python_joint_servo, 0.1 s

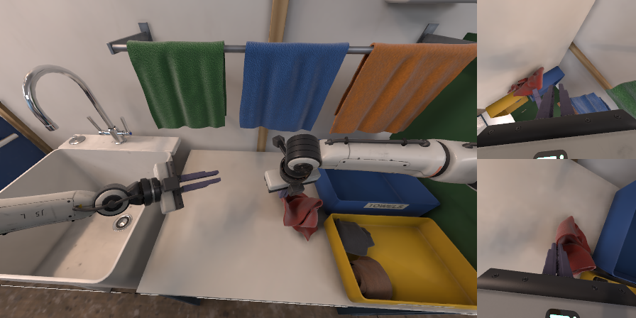R joints 84 38 -96 116 65 -86 69, 448 -149 893, 26 -9 -96, 17 -98 14, 3. L joints 73 65 -106 120 -79 -5 -65, 470 75 955, 50 -80 -32, 81 30 50, 13. Torso joints 385. Base. Head 0 45. Camera 151 0 1356, 71 0 -71, 0 -100 0
right.servo_j([1.458, 0.659, -1.671, 2.025, 1.140, -1.499, 1.211])
right.gripper.move(0.003)
left.servo_j([1.279, 1.129, -1.849, 2.094, -1.377, -0.081, -1.136])
left.gripper.move(0.013)
torso.move(0.385)
base.move(0.000, 0.000, 0.000)
head.move(0.000, 0.787)

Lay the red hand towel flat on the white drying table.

right.servo_j([1.522, 0.633, -1.661, 2.005, 1.229, -1.542, 1.069])
right.gripper.move(0.004)
left.servo_j([1.268, 1.128, -1.843, 2.090, -1.388, -0.081, -1.129])
torso.move(0.387)
head.move(0.002, 0.787)
